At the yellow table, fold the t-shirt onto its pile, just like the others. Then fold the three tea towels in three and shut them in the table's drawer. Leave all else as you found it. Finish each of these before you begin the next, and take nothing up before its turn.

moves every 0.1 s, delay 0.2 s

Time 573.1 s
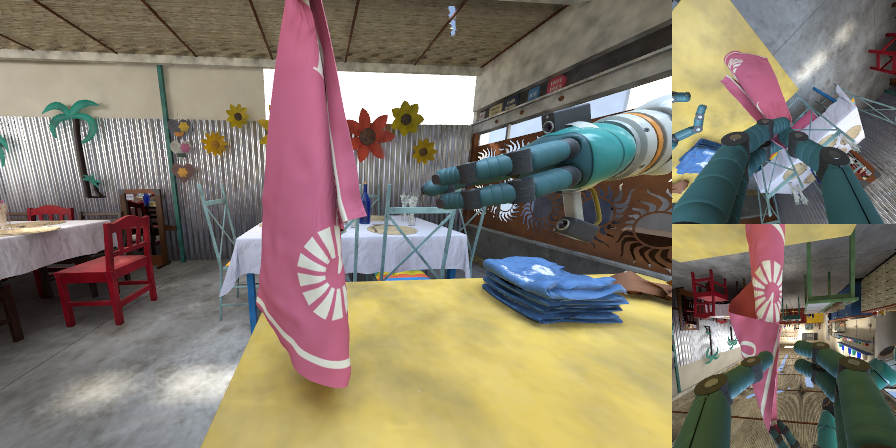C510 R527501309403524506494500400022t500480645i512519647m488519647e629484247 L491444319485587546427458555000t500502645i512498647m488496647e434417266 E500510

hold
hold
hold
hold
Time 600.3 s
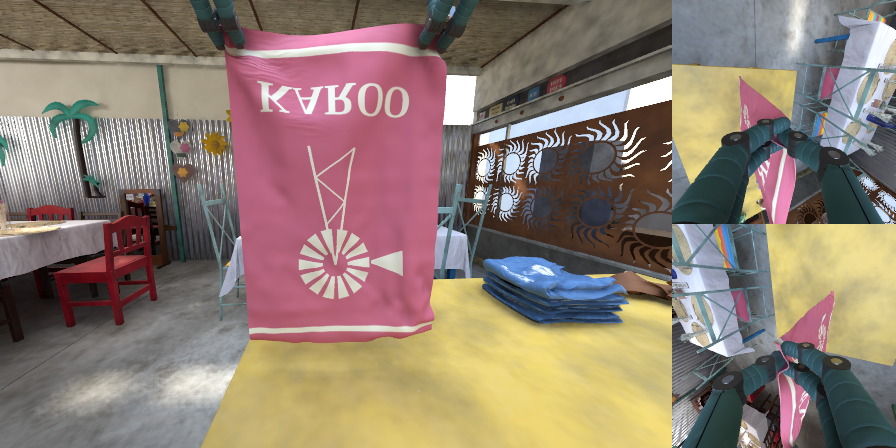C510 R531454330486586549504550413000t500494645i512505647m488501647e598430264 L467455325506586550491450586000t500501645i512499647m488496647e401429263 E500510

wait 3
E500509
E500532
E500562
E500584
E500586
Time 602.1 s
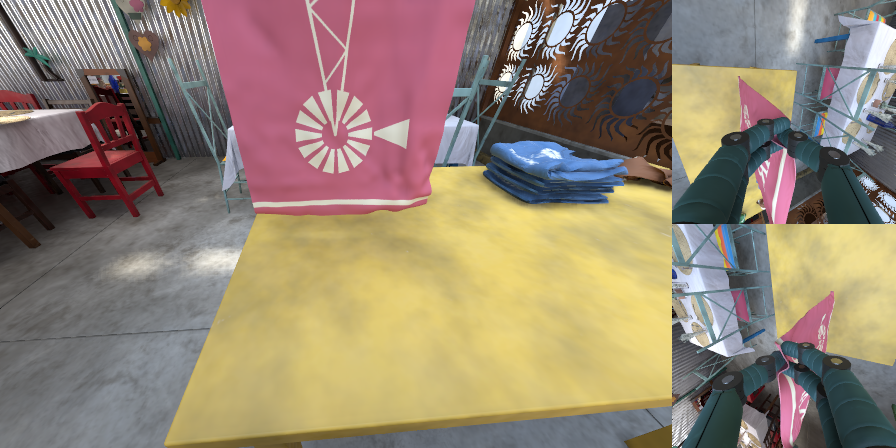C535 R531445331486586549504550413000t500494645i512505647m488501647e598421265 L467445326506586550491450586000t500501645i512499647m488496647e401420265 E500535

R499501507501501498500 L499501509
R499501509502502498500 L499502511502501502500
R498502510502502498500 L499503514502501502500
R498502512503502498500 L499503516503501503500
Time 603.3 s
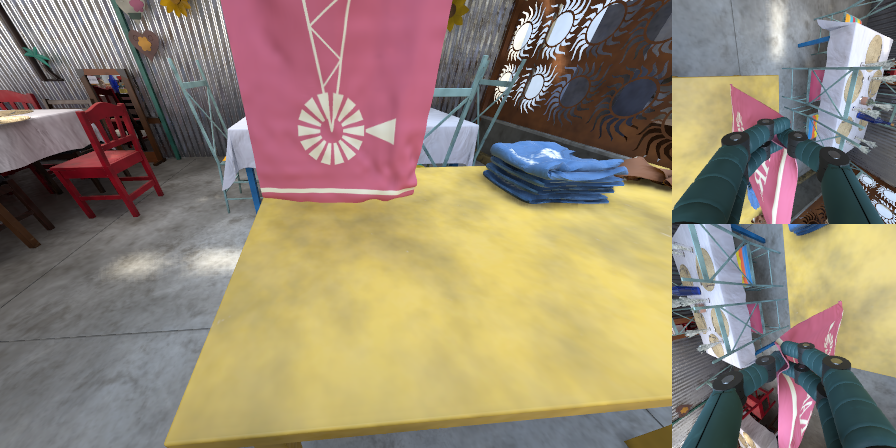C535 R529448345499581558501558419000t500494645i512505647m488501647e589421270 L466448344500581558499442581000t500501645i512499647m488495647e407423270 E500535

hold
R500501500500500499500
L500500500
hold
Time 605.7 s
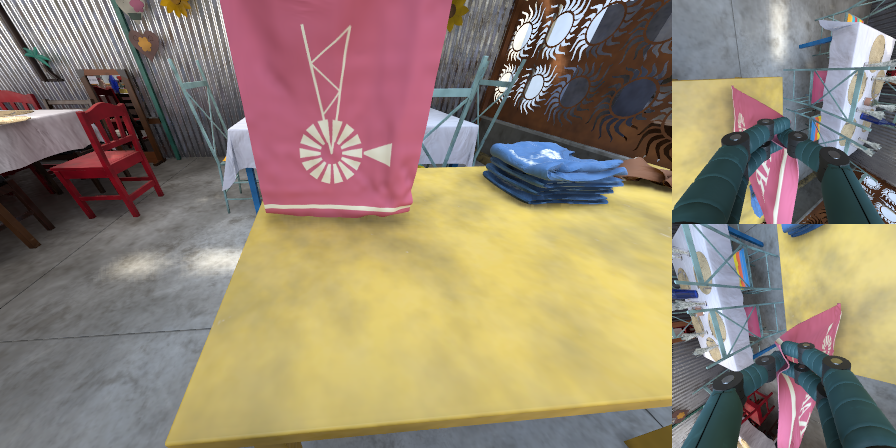C535 R529459341500583556501556417000t500494645i512505647m488501647e592424271 L466459341499583556499444583000t500501645i512499647m488495647e404426271 E500535

R501515481497500500500 L500516481497500500500
R501515482497500500500 L501515482497500500500
R500516483497500500500 L501515483497501500500
R501516483497500500500 L501516482497501500500
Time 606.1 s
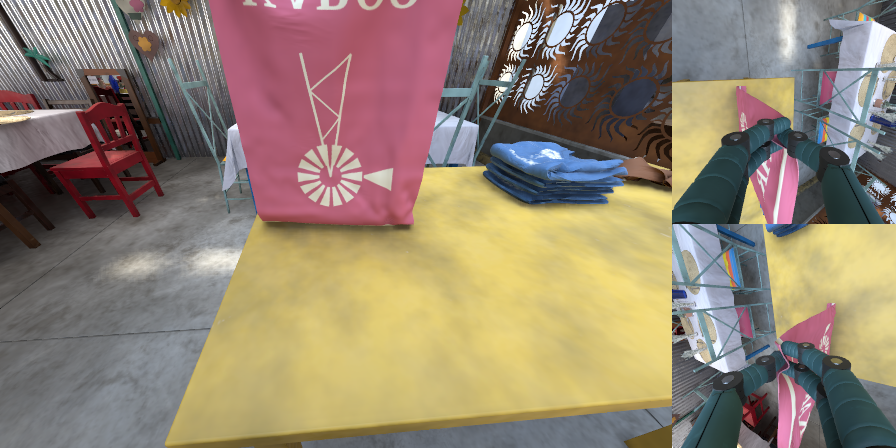C535 R529466333500585553501553415000t500494645i512505647m488501647e596426269 L466466333499585553499447585000t500501645i512499647m488495647e400428269 E500535

R501516482e507500496 L500516482497500500500
R501516482498500500500 L500516482497500500500e495500497
R501516482497500500500 L501516482497500500500
R500515482497500500500 L501514482498500500500
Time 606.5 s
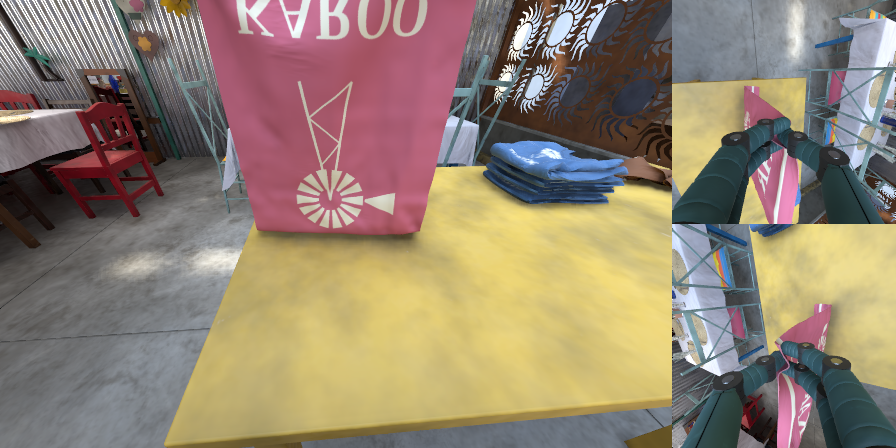C535 R530473325500586550501550414000t500494645i512505647m488501647e599426268 L466473325500587549499451587000t500501645i512499647m488495647e398429269 E500535

R500517482497500500500 L501517482498500500500
R501516483497500500500 L500517483497500500500
R501516483497500500500 L500516483497500500500
R501517482497500500500 L501516482497500500500
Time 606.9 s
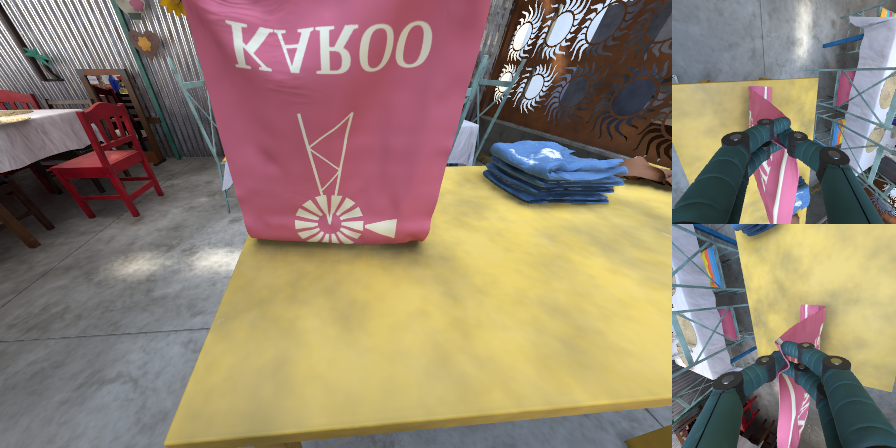C535 R530480316500589546501546411000t500494645i512505647m488501647e601428267 L467481316500589546499454589000t500501645i512499647m488496647e396430268 E500535

R501517483497500500500 L501516482497500500500
R501517483497500500500 L501517483496500500500
R501517483496500500500 L501517483496500500500
R501516483496500500500 L501517483496500500500
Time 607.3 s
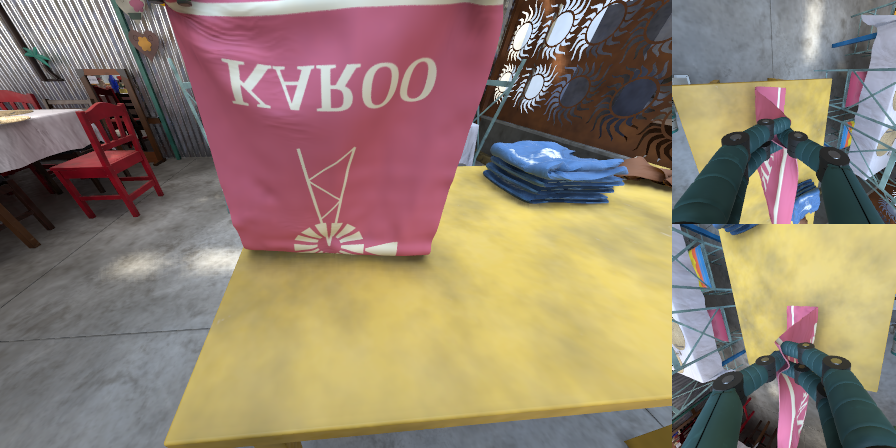C535 R530488309499590543501543410000t500494645i512505647m488501647e603430267 L467488308500591542499458591000t500501645i512499647m488496647e395432268 E500535

R501516483496500500500 L501517483496500500500
R500517483496500500500 L501517483496500500500
R500518484496500500500e500502501 L500517484497501500500
R501518484496500500500 L500517484497500500500e501502501
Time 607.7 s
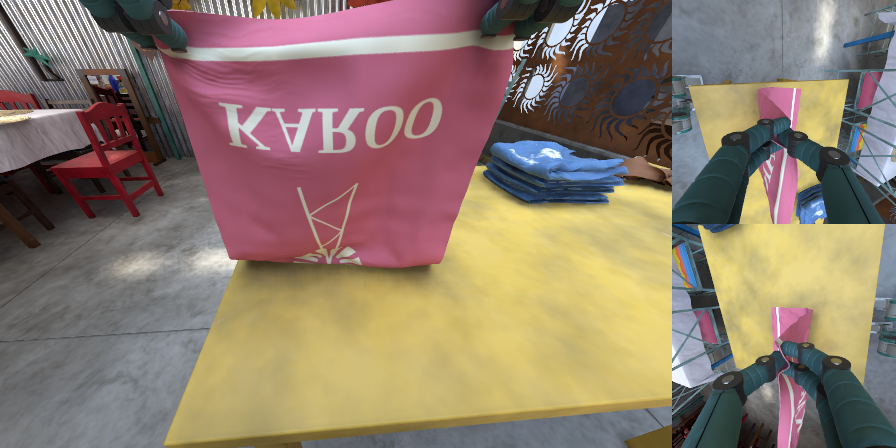C535 R531495301499593537501537407000t500494645i512505647m488501647e604432268 L468495301500593537499463593000t500501645i512499647m488496647e394434269 E500535

R501517484497500500500 L500517483496500500500
R501517484497500500500 L501517483496500500500
R501518484496500500500 L501518484496500500500
R500518484495500500500 L501517485495500500500
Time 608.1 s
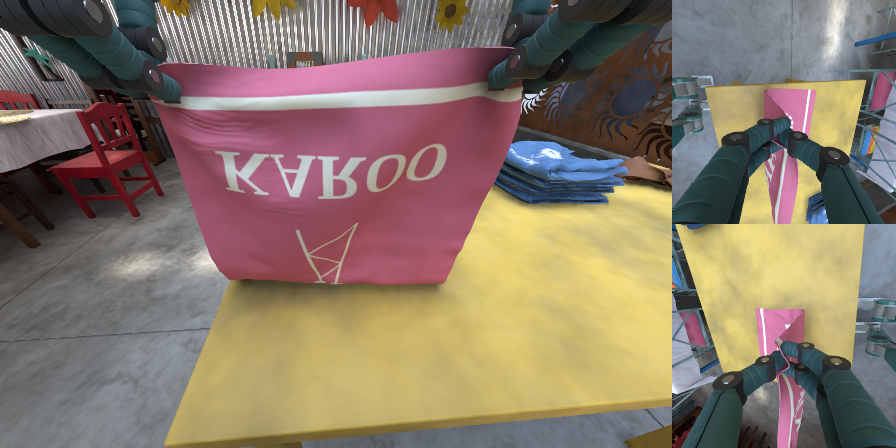C535 R531503294499594533501533406000t500494645i512504647m488501647e604434268 L468503293500595532499468595000t500501645i512499647m488496647e394436270 E500535

R500518484494500500500 L501518485495500500500
R501518485494500500500 L501518485495500500500
R501518485494500500500 L500518484494501500500
R501518485494500500500 L500518485494500500500
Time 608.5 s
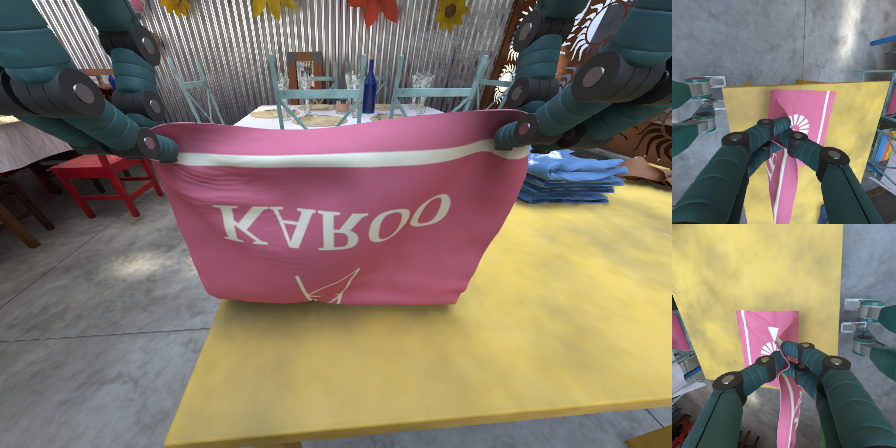C535 R531511287499597525501525403000t500494645i512504647m488501647e604438270 L468511287500597525499475597000t500501645i512499647m488496647e395440272 E500535

R500518485494500499500 L501518485494500500500
R501519486494500499500 L501518485494500500500
R501518487494500500500 L501518486494500500500
R500516488495500501500 L501516488495500500500
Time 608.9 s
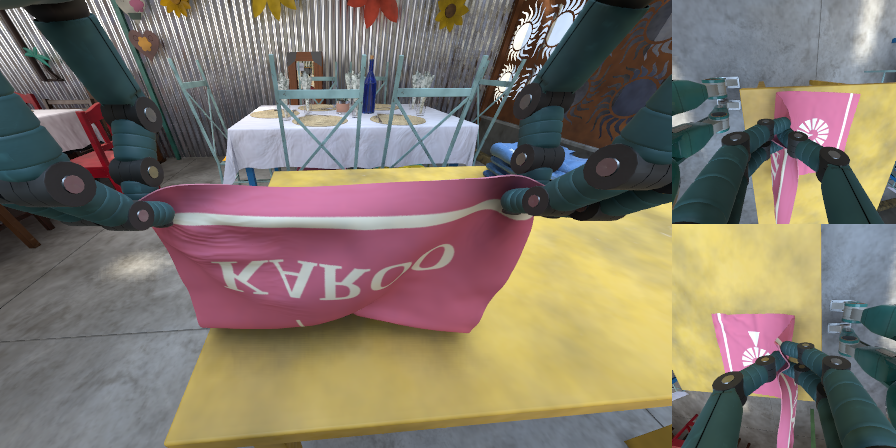C535 R532519280500599516501516401000t500494645i512504647m488501647e604442272 L468519280500599517499483599000t500501645i512499647m488496647e396444274 E500535

R500513490496500500500 L500513490496500500500
R501510493497500500500e498503502 L500510493497500500500
R501507495498500500500 L500507495498500500500
R500503497
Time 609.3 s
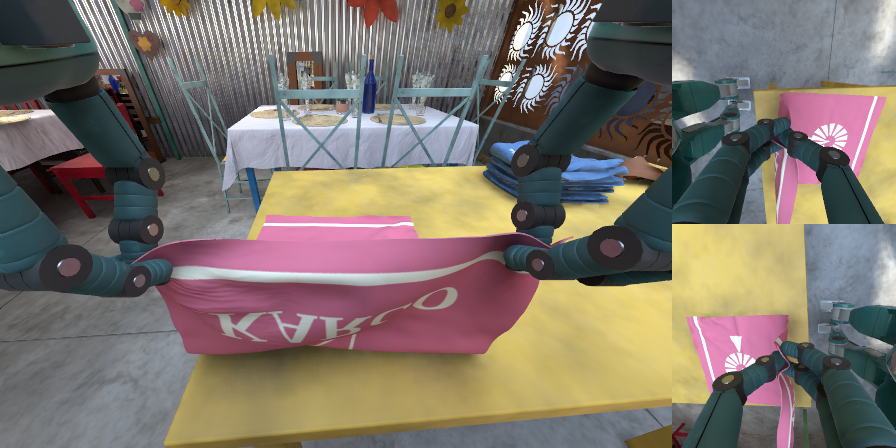C535 R532524276500599511501511401000t500494645i512504647m488501647e603445273 L469524276500599511499489599000t500501645i512499647m488496647e397448276 E500535

L500501499
R500500500
L500500500
hold
hold
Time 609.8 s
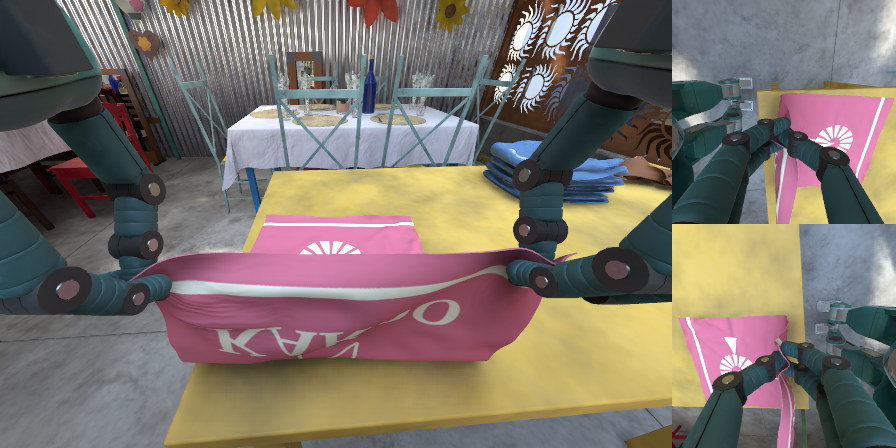C535 R532525276500599511501511401000t500494645i512504647m488501647e603445274 L469525275500599511499489599000t500501645i512499647m488496647e397449276 E500535

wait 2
R500501502498500500500 L500501502498500500500
R500503504496500500500 L500503505496500500500
R500505507494500500500 L500505508494501500500
R500506509492501500500 L500506510492501500500e501502500
R500508512490501500500 L500508513490501500500
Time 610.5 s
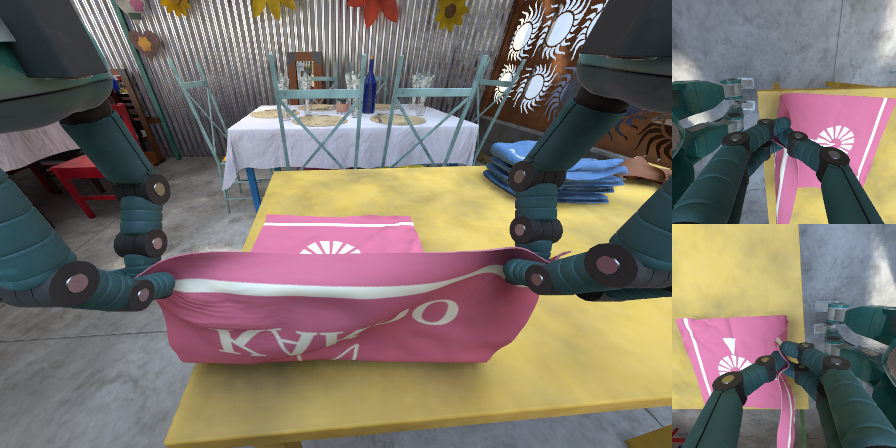C535 R532526277500600505501505400000t500494645i512504647m488501647e603447274 L469526277500600506500494600000t500501645i512499647m488496647e396450276 E500535

R500509514489501500500 L500509515489501500500
R500510514489501500500 L500511516488501500500
R500509515490500500500 L500510517489500500500
R500509515490500500500 L500509516491500500500
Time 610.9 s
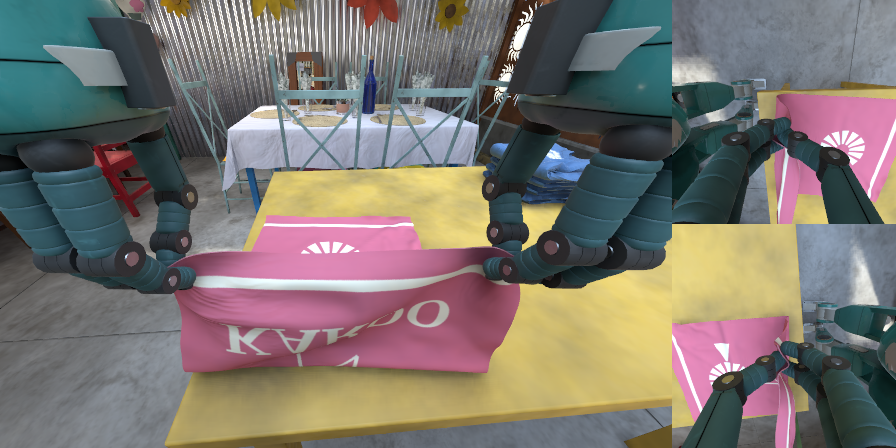C535 R532530283500599489499489401000t500494645i512504647m488501647e602451275 L469530283500599489501511599000t500501645i512499646m488496647e398454277 E500535

R501509516491500500500 L500509516491500500500
R501510516491500500500 L501510516491500500500
R501511516491500501500 L500510516491500500500
R501512515491500501500 L500511515492500500500
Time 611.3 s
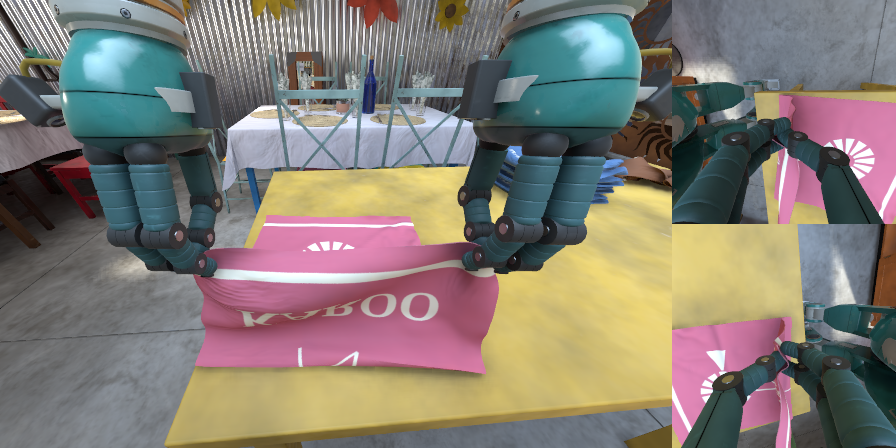C535 R532534289500597475499475403000t500494645i512504647m488501647e599456278 L469534290500597475501525597000t500501645i512499646m488496647e401459280 E500535

R500512513493500500500 L500513514493500500500
R500513512494500500500 L500514513493500500500
R500515512494500500500 L500515512493500501500
R501515511494500500500 L501515511494500500500
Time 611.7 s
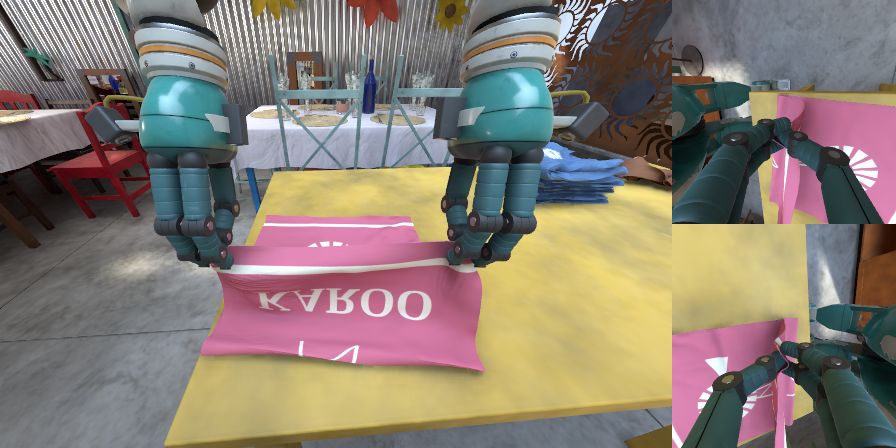C535 R532539294499593463499463407000t500494645i512504647m488501647e595462281 L469540296500593463501537593000t500501645i512499646m488496647e406465283 E500535

R500515510494500500500 L501515510495500500500e513511505
R500516510495500500500 L500515510495500500500e514510505
R500516509496500500500 L500516509496500500500
R501516508497500500500 L500517508497500500500
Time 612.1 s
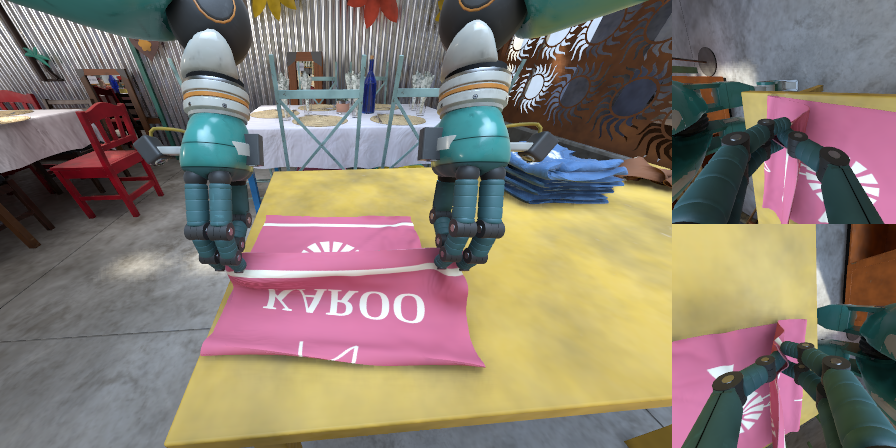C535 R532546299499589455499455411000t500494645i512504647m488501647e589469284 L469546300500589455501545589000t500501645i512499646m488496647e412470285 E500535

R500516508498500500500 L501516507498500500500
R500515506498500500500 L500513506498500500500
R500512505498500500500 L500511505
R500509503 L500509504499500500500
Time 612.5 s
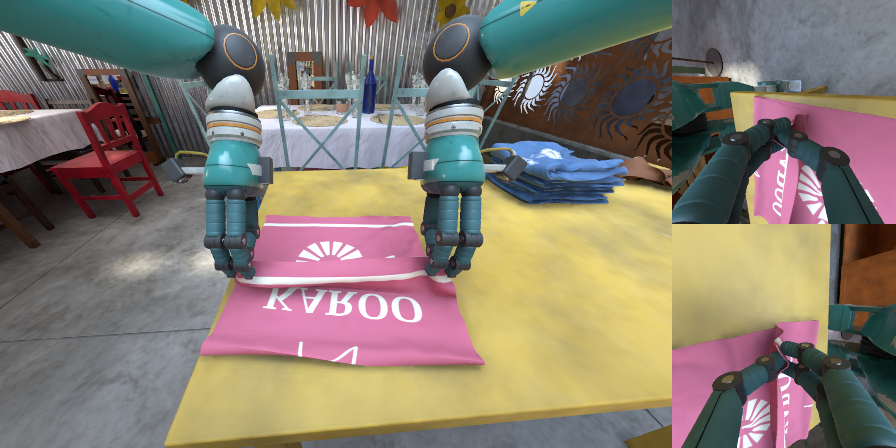C535 R533553302499587451499451413000t500494645i512504647m488501647e585474285 L469553304500587451501549587000t500501645i512499646m488496647e417476286 E500535

R500506502 L500507502
R501503501 L500503501
hold
R500500500
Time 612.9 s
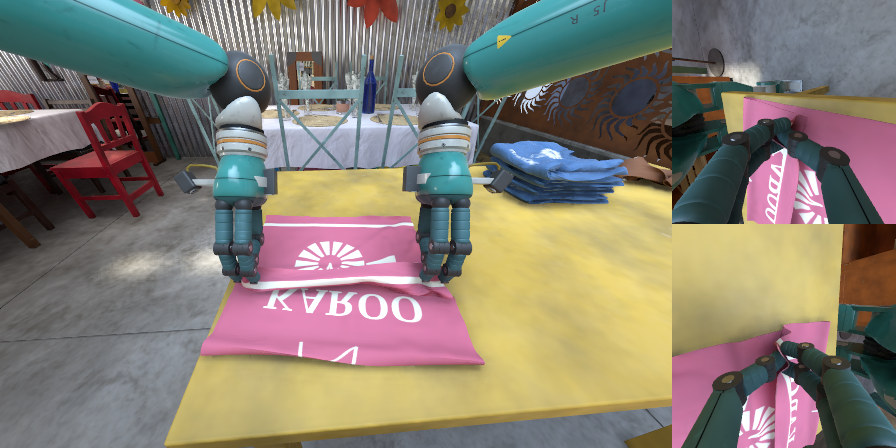C535 R533555303499587450499450413000t500494645i512504647m488501647e584476285 L469556305500587450501550587000t500501645i512499646m488496647e418478286 E500535

hold
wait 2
R500497499 L500497499
R500493498 L500494498
R500489497502500500500 L500490498501500500500
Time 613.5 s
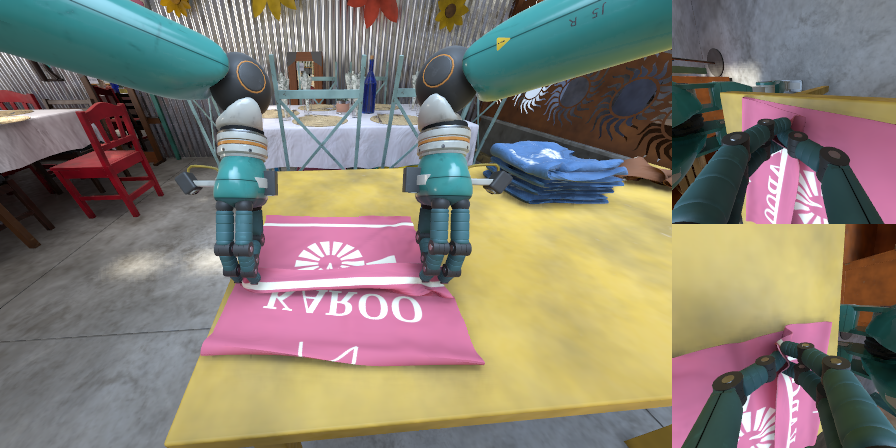C535 R533555303499587450499450413000t500494645i512504647m488501647e584476285 L469555304500587451501549587000t500501645i512499646m488496647e418478286 E500535

R500487496503500500500 L500486497503500500500
R500483494503500500500 L500482494504500500500
R500480492503500500500 L499481491503500500500e488482498
R500479491504500500500 L499480490503500500500
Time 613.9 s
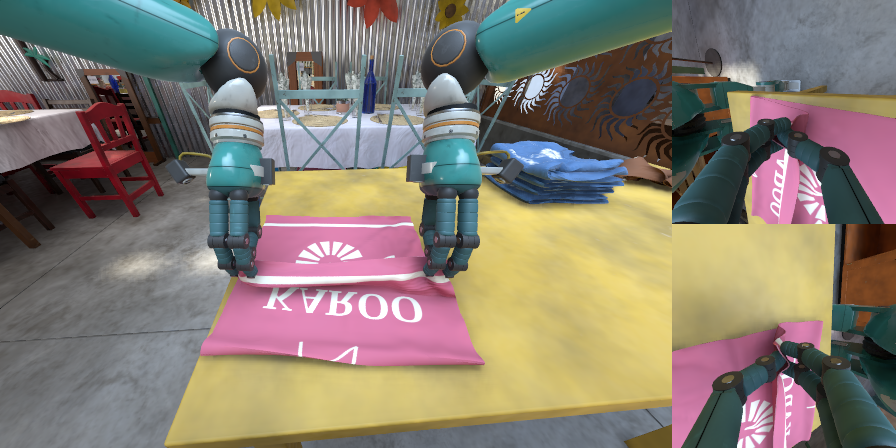C535 R533548301499589454499454411000t500494645i512504647m488501647e587471284 L469548302500589455501545589000t500501645i512499646m488496647e414474285 E500535

R500479490505500500500 L500479490504500500500
R499479489505500500500 L500479489505500500500
R499480488505500500500 L499480488506500500500
R500481488505500500500e510480494 L500481487506500500500
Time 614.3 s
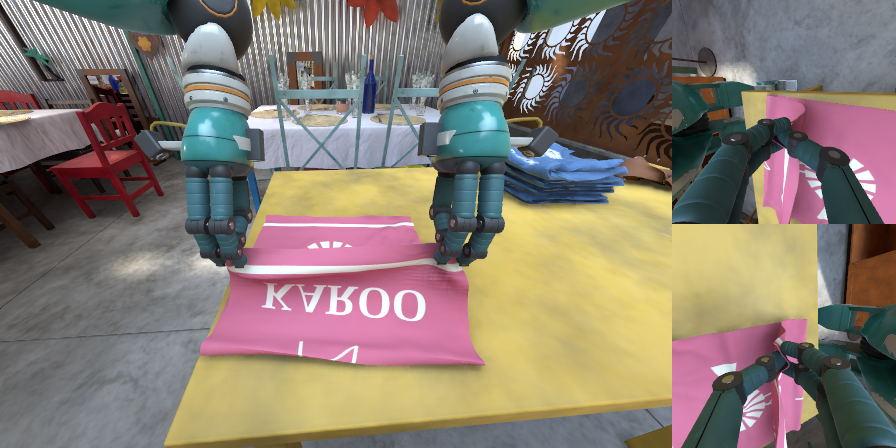C535 R532540297499592460499460408000t500494645i512504647m488501647e593464282 L469540298500592460501540592000t500501645i512499646m488496647e409466284 E500535

R501481487505500500500e510480494 L500481487505500500500
R500483486506500500500e510484493 L500483485505500500500
R500485484506500500500 L500485483506500500500
R500488482506500500500 L500488480506500500500
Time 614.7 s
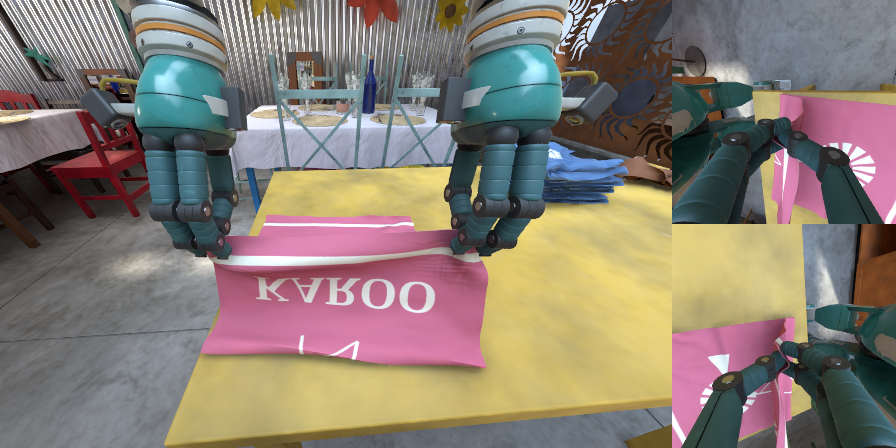C535 R532531291499595470499470405000t500494645i512504647m488501647e598456279 L469532292500595470501530595000t500501645i512499646m488496647e403459281 E500535

R500493479506500500500 L499493478506500500500
R500496478505500500500 L499496477505500500500e492490494
R500497478504500500500 L500497477505500500500
R500499478504500500500 L500499478504500500500
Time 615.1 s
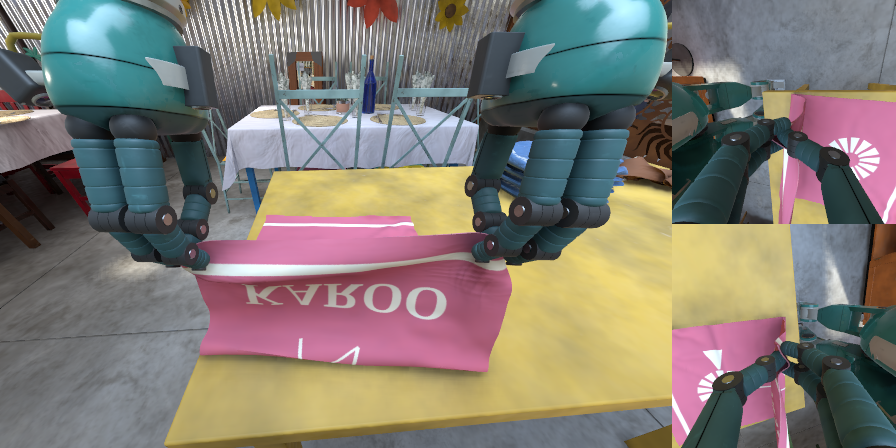C535 R532529283500597477499477403000t500494645i512504647m488501647e602452276 L469529284500597477501523597000t500501645i512499646m488496647e399454278 E500535

R500501479504500500500 L500501479503500500500
R500505484 L500505483
R500509489 L500508488
R500509493 L500509493
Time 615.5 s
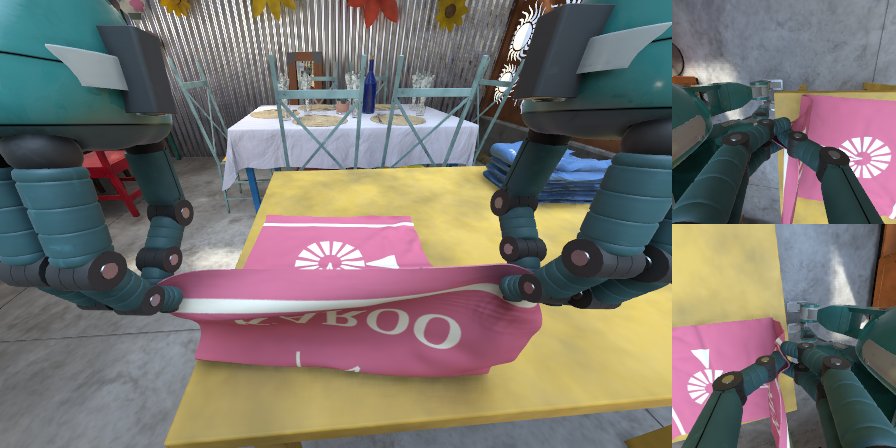C535 R532530274499599483499483401000t500494645i512504647m488501647e604451275 L469530274499598482501518598000t500501645i512499646m488496647e397453277 E500535

R500506495 L500507496
R500503497
L500501499
hold
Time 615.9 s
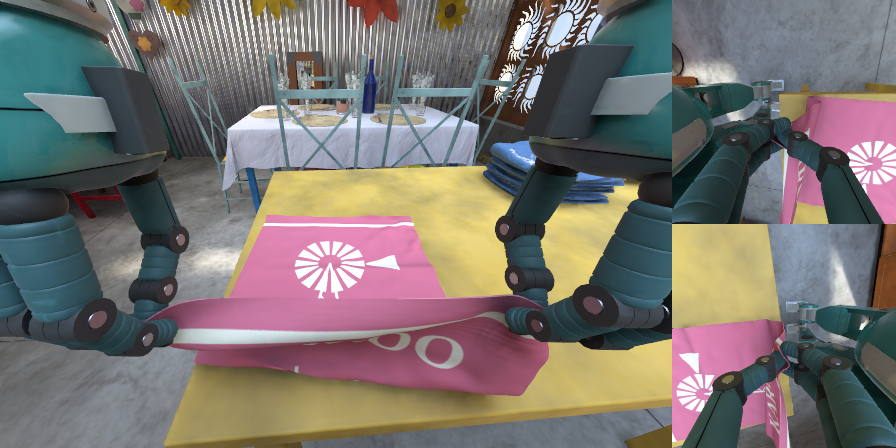C535 R532532272499598483499483402000t500494645i512504647m488501647e604452275 L469532273500598482501518598000t500501645i512499646m488496647e397455277 E500535

hold
hold
hold
hold
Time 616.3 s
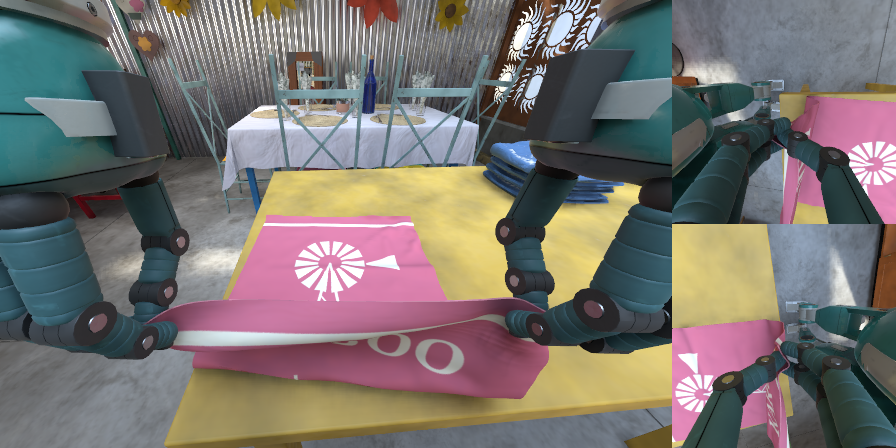C535 R532532272499598482499482402000t500494645i512504647m488501647e604452275 L469532273500598482501518598000t500501645i512499646m488496647e397455277 E500535

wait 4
R500499502 L500499502
R500498504 L500497504
R500496506499500500500 L500496507
R500495508 L500496510499500500500
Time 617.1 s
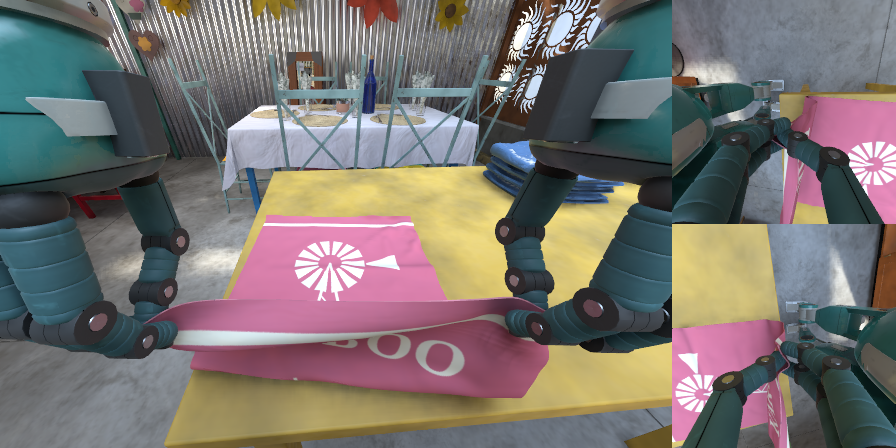C535 R532532273499598482499482402000t500494645i512504647m488501647e603452275 L469532273500598482501518598000t500501645i512499646m488496647e397455277 E500535

R500496510498500500500 L500496513498500500500
R500497512497500500500 L500496516498500500500
R500499514497500500500 L500499518497500500500
R500501515497500500500 L500501518496500500500e505501503
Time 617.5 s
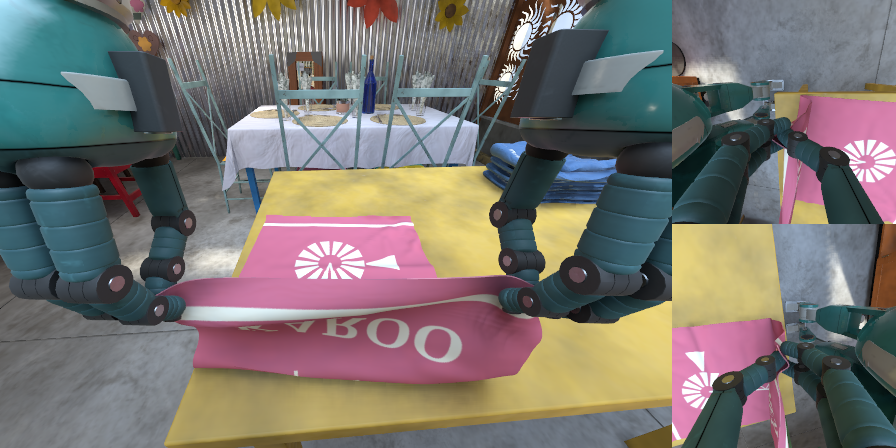C535 R532530277499598479499479402000t500494645i512504647m488501647e603452275 L469530279500598480501520598000t500501645i512499646m488496647e398455278 E500535

R500503515496500499500 L500504517496500500500e506503504
R500505515495500499500 L501505517496500500500e507505505
R500507514495500500500 L500507516496500500500
R500507514496500500500 L500507516496500500500
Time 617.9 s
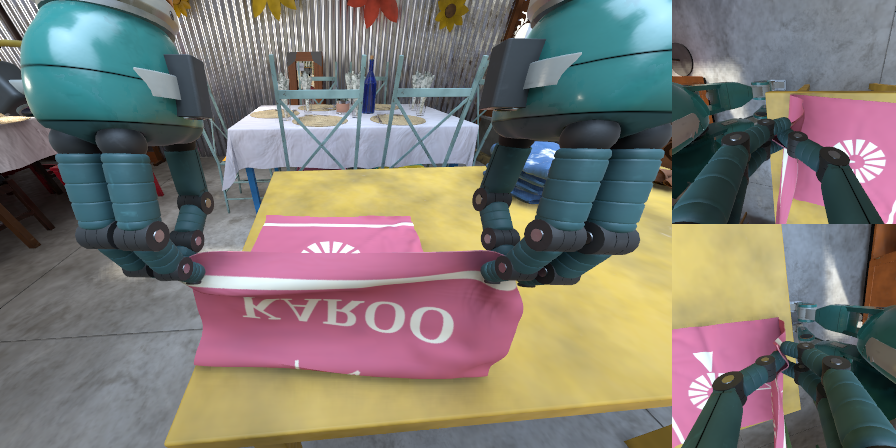C535 R532531284500596473499473404000t500494645i512504647m488501647e601454277 L469531286500596473501527596000t500501645i512499646m488496647e400456279 E500535

R500507515496500500500 L501507516496500500500
R500508515496500500500 L500508516496500500500
R500509514496500500500 L500509516496500500500
R500510514496500500500 L500510515496500500500
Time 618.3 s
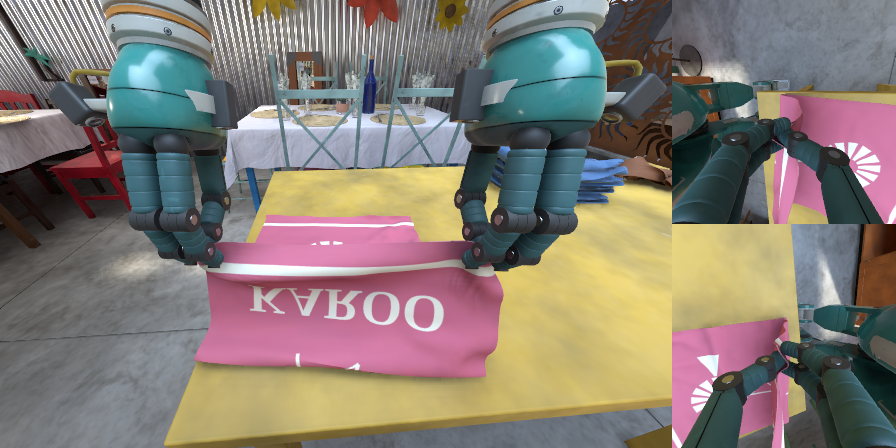C535 R532534290500594467499467406000t500494645i512504647m488501647e598458280 L469534293500595467501533595000t500501645i512499646m488496647e404460282 E500535

R500511513496500500500 L500510514496500500500
R499511512496500500500 L500511514496500500500
R499512512497500500500 L500512513496500500500
R500513512497500500500 L500513512496500500500
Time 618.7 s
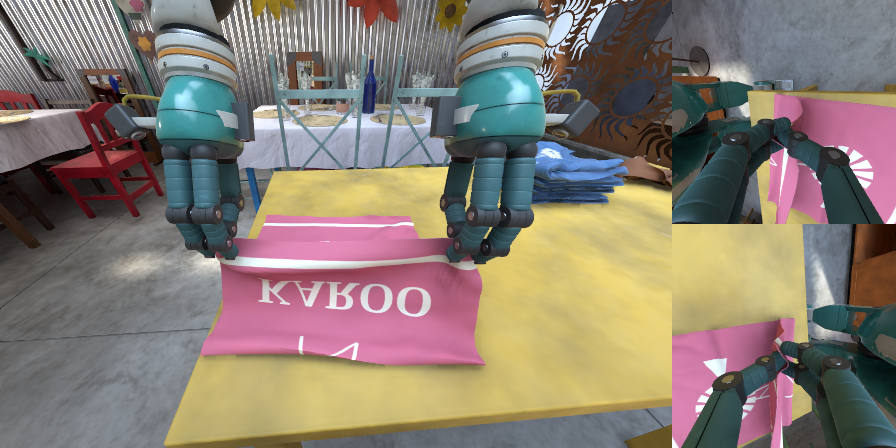C535 R532538295500592461499461408000t500494645i512504647m488501647e594462282 L469538299500592462501538592000t500501645i512499646m488496647e408465284 E500535

R500514511496500500500 L500514512497500500500
R500514510496500500500 L500514511497500500500e514509504
R500514509497500500500 L500515509497500500500e514509504
R500515509498500500500 L500515509497500500500
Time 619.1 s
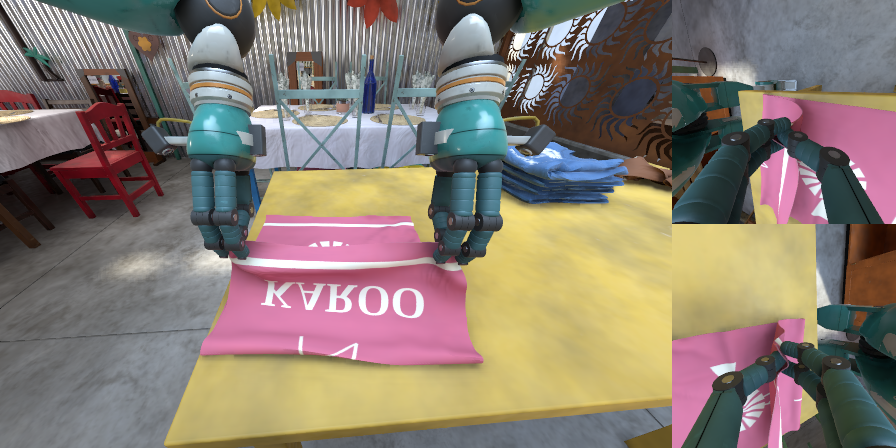C535 R532545300500589455499455411000t500494645i512504647m488501647e589468284 L469545304500590456501544590000t500501645i512499646m488496647e414470286 E500535

R500517507498500500500 L500516507
R500515507498500500500 L501515507498500500500
R501514505498500500500 L501514506498500500500
R500512504498500500500 L500511504498500500500
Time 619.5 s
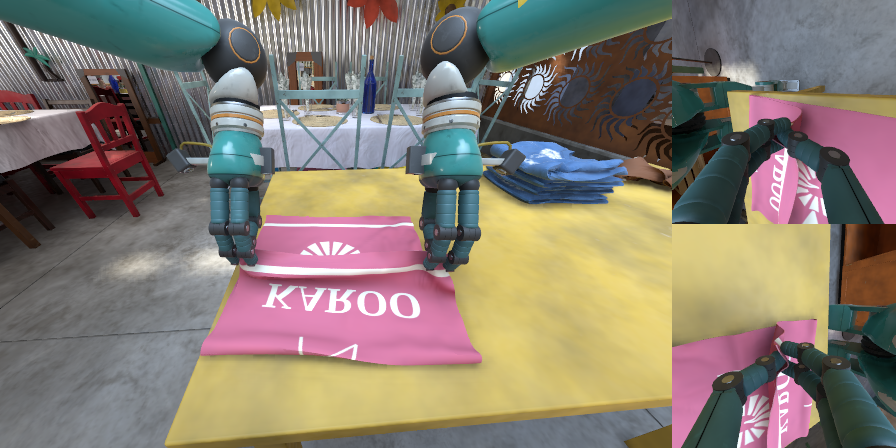C535 R532551303500588452499452412000t500494645i512504647m488501647e585473285 L469551308500588452501548588000t500501645i512499646m488496647e419475287 E500535

R500508503 L500508502
R500506502499500500500 L500506502
L500503501
R500501500
